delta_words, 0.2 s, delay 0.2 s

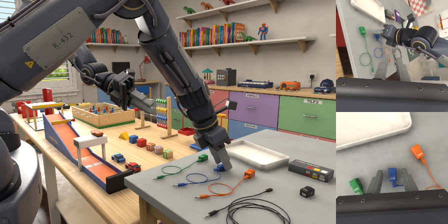R 152 279 658, 40 91 14, 32 0 -95, 41. L -59 123 710, 81 43 -40, 12 -78 -61, 19. Camera 304, 0 19 98, 100 2 0

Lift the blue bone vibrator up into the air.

R right 3 down 8 away 1 tipaway 0 L right 0
